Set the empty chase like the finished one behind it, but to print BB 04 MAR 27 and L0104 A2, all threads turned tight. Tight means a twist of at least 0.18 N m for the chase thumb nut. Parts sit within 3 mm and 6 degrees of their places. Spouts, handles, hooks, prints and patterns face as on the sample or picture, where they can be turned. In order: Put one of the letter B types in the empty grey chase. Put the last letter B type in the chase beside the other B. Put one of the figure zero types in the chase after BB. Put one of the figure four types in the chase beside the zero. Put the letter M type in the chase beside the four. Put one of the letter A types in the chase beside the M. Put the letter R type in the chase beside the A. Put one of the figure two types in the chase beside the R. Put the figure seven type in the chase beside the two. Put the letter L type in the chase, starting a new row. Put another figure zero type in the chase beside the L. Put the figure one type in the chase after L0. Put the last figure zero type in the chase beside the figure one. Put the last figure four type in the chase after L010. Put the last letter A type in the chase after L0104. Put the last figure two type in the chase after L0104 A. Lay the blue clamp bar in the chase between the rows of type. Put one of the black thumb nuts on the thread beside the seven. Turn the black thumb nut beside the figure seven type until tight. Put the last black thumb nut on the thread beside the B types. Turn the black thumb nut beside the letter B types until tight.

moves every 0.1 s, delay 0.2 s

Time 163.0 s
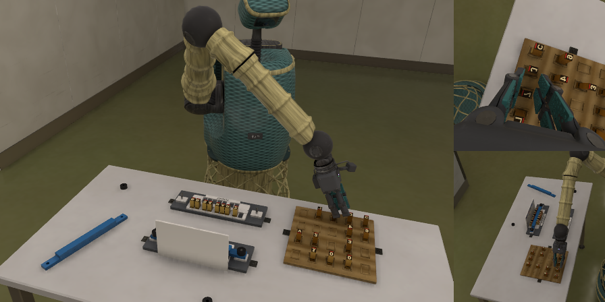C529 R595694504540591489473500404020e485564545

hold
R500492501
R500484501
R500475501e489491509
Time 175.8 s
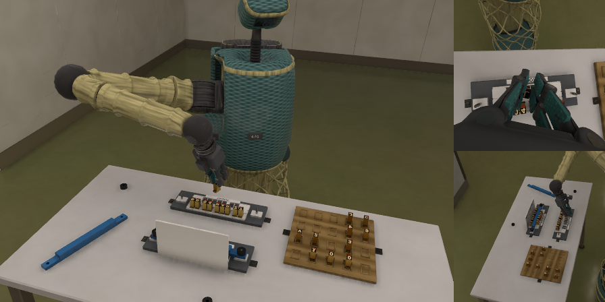C529 R497681527524590536584499446013e379614564

R486503502500486501500
R491508501500491501500
R495512501500494501500
R498512501
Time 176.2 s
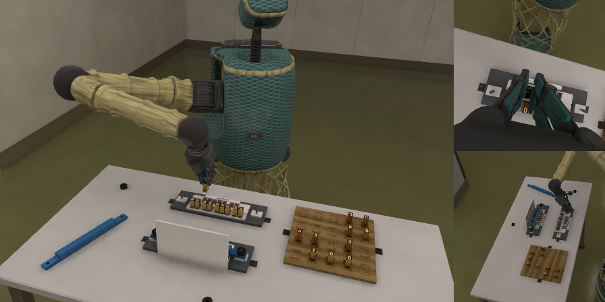C529 R489682529513591540596499470013e377616565

R500511500
R501510500
R501509500
R501507500
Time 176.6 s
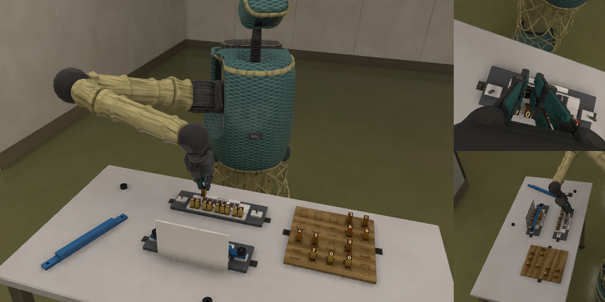C529 R488688529511590541597500474013e377617564

R501504500
hold
R500500500
hold
